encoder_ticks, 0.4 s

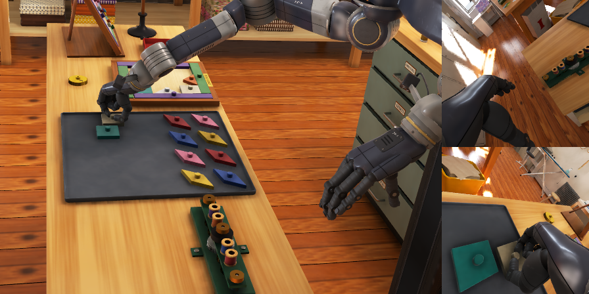R joints 41 85 -113 58 54 -57 87, 650 -408 12, 4 -5 -100, 65 -76 6, 3, tips 17 33 106, 18 59 109, 6 44 74, -10 40 66, -21 39 59. L joints -94 -67 143 126 80 -112 21, 335 347 251, 0 0 -100, -100 0 0, 96, tips 15 12 123, 21 -106 124, 4 -106 125, -13 -107 122, -28 -104 102. Torso joints 548. Base. Camera 812 1149 827, -25 -84 -49, -97 23 10
2514,3013,758,2707,2657,1397,3042,3,17,33,106,18,59,109,6,44,74,-10,40,66,-21,39,59,973,1291,3671,3487,2953,771,2286,96,15,12,123,21,-106,124,4,-106,125,-13,-107,122,-28,-104,102,548,0,0,2048

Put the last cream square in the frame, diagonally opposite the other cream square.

2518,3020,763,2715,2660,1391,3039,0,17,35,105,18,55,107,6,44,69,-10,40,61,-21,39,56,973,1291,3671,3487,2954,771,2286,96,15,12,123,21,-106,124,4,-106,125,-13,-107,122,-28,-104,102,548,0,0,2048
